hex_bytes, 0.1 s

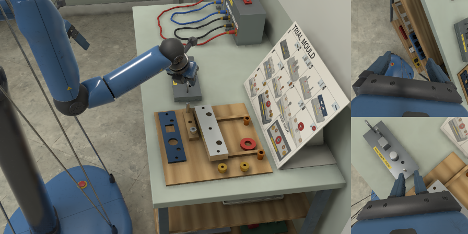R 45 860 1076, 25 86 45, 91 -5 -41, 26. L -377 844 1274, 42 87 26, 83 -24 -51, 94. Base. Camera 968, 0 69 72, 100 0 0

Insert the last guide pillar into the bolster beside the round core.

74785F7A67FD835856B92800800800800800800000800800800
